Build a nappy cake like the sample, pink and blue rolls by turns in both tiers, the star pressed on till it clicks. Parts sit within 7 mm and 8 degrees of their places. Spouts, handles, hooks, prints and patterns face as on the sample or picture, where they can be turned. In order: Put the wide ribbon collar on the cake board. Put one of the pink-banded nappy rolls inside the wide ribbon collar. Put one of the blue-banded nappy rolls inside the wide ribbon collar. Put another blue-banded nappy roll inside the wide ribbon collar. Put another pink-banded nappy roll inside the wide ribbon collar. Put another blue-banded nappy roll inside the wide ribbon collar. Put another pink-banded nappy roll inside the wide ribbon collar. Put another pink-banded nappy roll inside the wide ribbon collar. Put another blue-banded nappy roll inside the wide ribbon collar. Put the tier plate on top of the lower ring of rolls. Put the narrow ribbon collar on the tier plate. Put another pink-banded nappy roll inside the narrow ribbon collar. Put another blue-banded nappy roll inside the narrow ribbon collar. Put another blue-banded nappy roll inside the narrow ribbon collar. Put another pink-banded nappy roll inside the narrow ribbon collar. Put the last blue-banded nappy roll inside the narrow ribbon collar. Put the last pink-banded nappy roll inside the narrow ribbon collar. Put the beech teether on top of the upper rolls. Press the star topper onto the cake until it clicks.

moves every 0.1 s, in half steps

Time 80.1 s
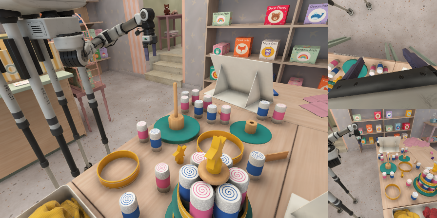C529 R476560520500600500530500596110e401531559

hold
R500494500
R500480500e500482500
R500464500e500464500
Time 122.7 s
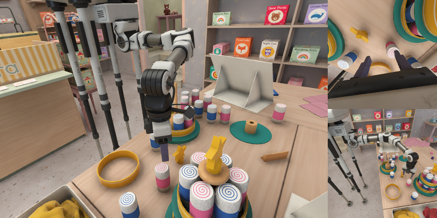C529 R495599352501600501511501401066e518526439

R487524442497514506500
R492518463
R497510483
R500504494
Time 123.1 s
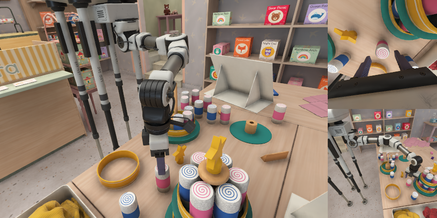C529 R493602345500600500506500400066e511530432

hold
hold
R500516500
R500532500
R500542500
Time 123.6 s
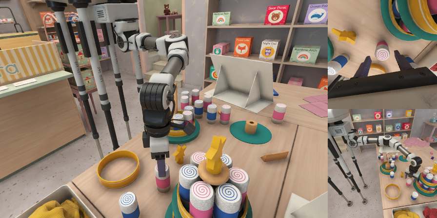C529 R493605345500600500507500400066e511532432

R500542500
R500534500
R500522500500500500465
R500512500
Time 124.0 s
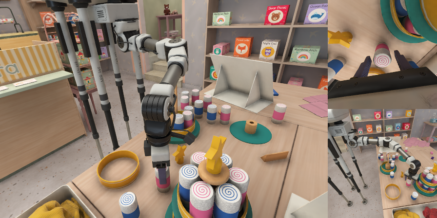C529 R493612345500600500507500400066e510536431

hold
R500502500
hold
hold
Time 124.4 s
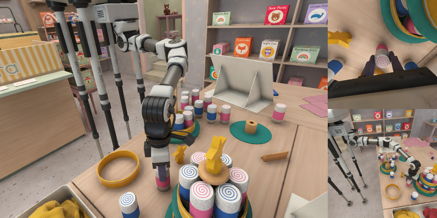C529 R493613345500600500507500400038e510536431

hold
hold
hold
R500484503
R500464508500500500497
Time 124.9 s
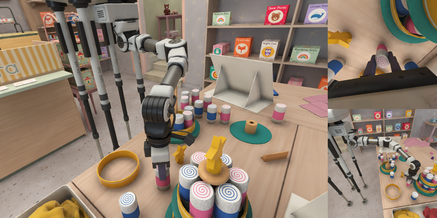C529 R493612345500600500507500400034e511535431

R499446530500498500500
R497438554500494500500
R496432572500492500500
R494428582500492500500
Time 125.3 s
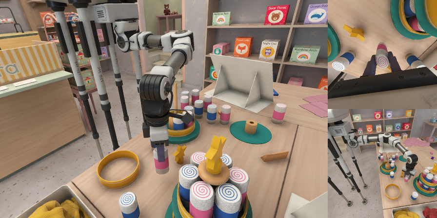C529 R492599355500600499510499401033e519527440

R493428586500492500500e549458569
R491430588501492501500
R493436592503494500500
R495442595503494500500
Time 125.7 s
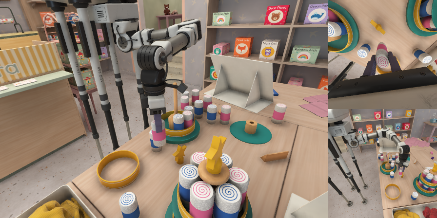C529 R491585373500600499515499401033e528518454

R503458602501492501500
R512474606501492501500
R522488610501492501500
R528498608501492501500
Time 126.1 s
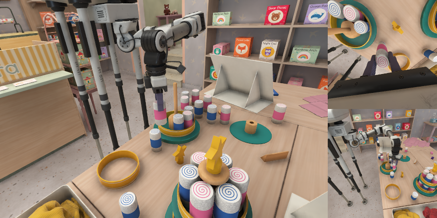C529 R492579392500600499520499402033e535513474

R528504599501492501500
R527508586500494500500e514508588
R521510564e508508568
R513510541503498500500e506506542
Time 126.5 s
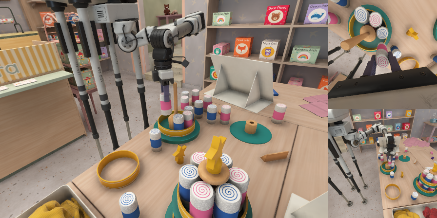C529 R497579411500600499525499403033e539513493

R506506520
hold
hold
hold
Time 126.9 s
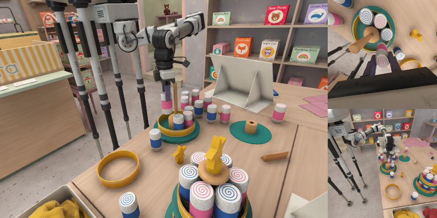C529 R498580415500600500525500403033e539513495

R500518500
R501538499
R500558500
R501568499
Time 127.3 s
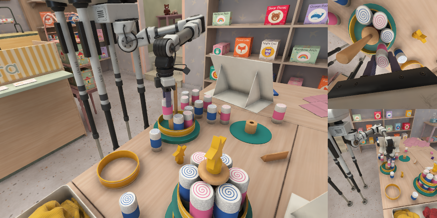C529 R498587415500600500525500403033e539516494

R500572500
R500570500
R500560500
R500546500
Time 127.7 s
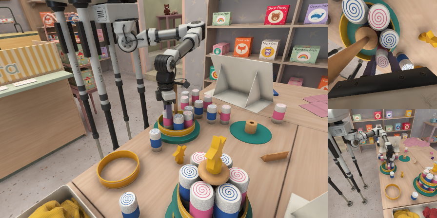C529 R498603415500600500525500403033e540523492

R499532499
R500522500499500501527
R500512500
hold
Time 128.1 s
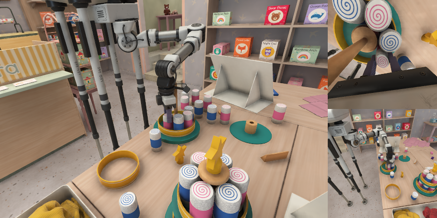C529 R498607415499600500525500403033e540526492

hold
hold
hold
hold
hold
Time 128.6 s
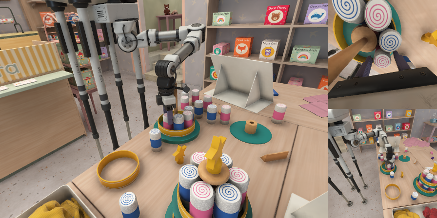C529 R498607415499600500525500403060e540526492

R501476499
R501446499
R501416496
R504400490
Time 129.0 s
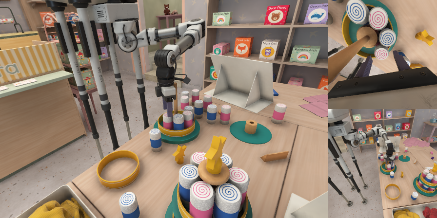C529 R498594414499600500525500403060e540521493

R514406472501504499500
R528424458501506499506
R545454458500510500500e497494483
R562478472500516500500e501506501
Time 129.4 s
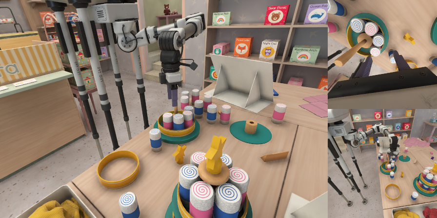C529 R506581407500600500520500402060e539514490

R582500503500520500500
R595512530500524500500
R596522551500524500500
R593526560499526499500
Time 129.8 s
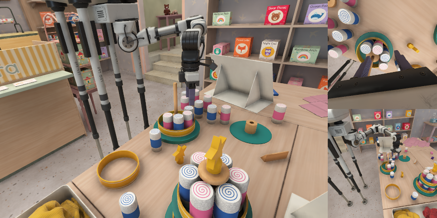C529 R522583412499600500505500400066e539517500

R590530565499526499500
R587534568501526499500
R582540571501524499500
R576544568500524500500
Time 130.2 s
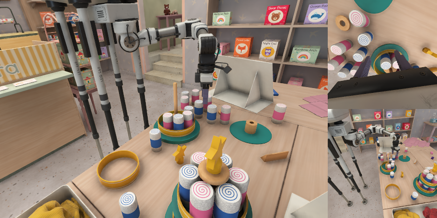C529 R542591428500600500484500401066e538521515

R568546565500520500500
R558546555500512500500
R539542540501506499500
R524532524
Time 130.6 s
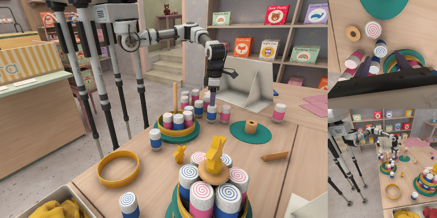C529 R553600438500600500476500403066e536526525

R508518511
hold
hold
hold
R499516499
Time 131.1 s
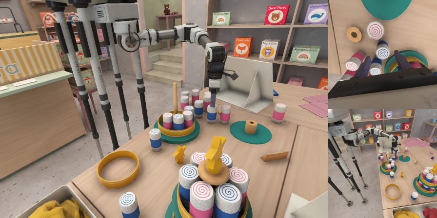C529 R553602439500600500476500403066e536527526

R499532499
R499542499
R501540499
R500532500
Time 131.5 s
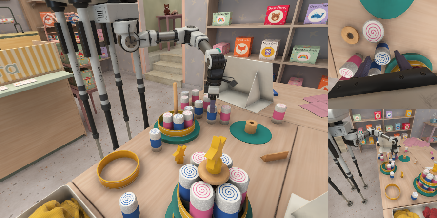C529 R553610439500600500476500403066e536531525

R500522500497500500465e503520503
R500512500e499516501
R500506500
hold
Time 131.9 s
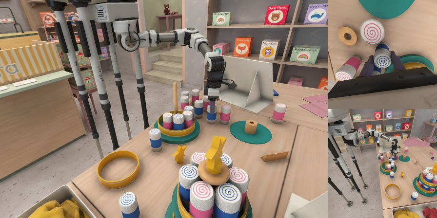C529 R553612439500600499476499403045e536533525

R500502500
hold
hold
hold
hold
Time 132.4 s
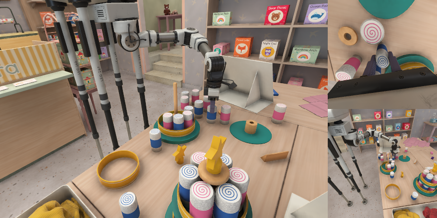C529 R553612439500600499476499403034e536533525

R500478500501500499497
R499452501501502499506
R494422503500506500500
R487404504500508500500
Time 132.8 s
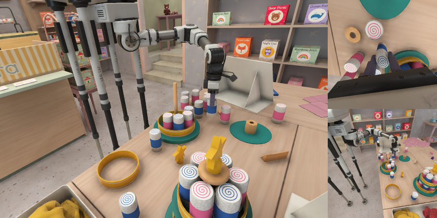C529 R552601439500600499474499404033e536528526

R476398504500510500500
R462402507501510501500
R442416513501510501500
R424434517500510500500
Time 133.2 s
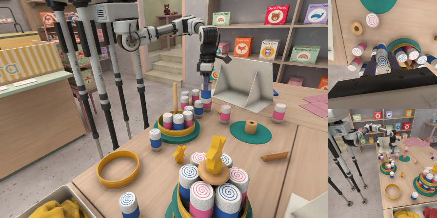C529 R545583441500600500468500405033e534517530

R408456518499510501500e486482523
R400472515500510503500
R394486512501510501500
R394492510500510500500
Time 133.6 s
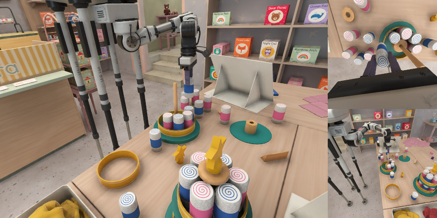C529 R522576444501600499460500408033e531513534

R393500500499510501500
R394504487500508503500
R403510464500508503500
R417512445500510500500
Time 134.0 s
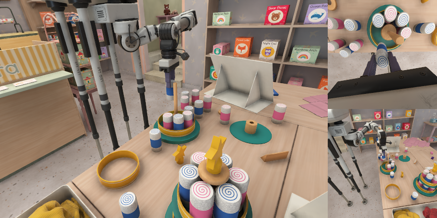C529 R501577440500600499454499411033e534510526

R435514432500510500500
R455512429499508501500e519508400
R475512443499506501500
R486510463
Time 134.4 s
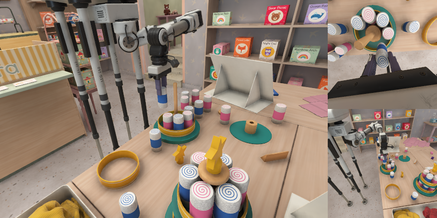C529 R493580427500600499449499414033e538511505

R494506483
hold
hold
R500500500
R500502500
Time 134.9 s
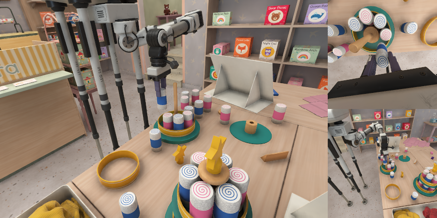C529 R492580425500600499449499414033e538511503

R500518500
R500536500
R500556500
R500570500500502500500
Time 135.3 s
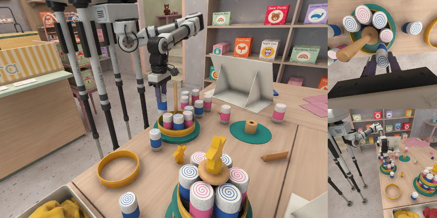C529 R492589425500600499449499414033e539514501

R500574500
R500570500
R500558500
R500546500
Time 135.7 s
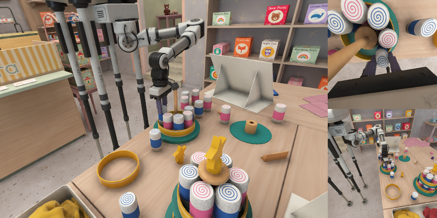C529 R492603426500600499448499414033e540521499

R500534500
R500522500500500500528
R500512500
hold
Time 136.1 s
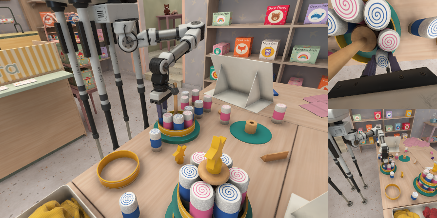C529 R492607426499600499448499414033e540524498

hold
hold
hold
hold
hold
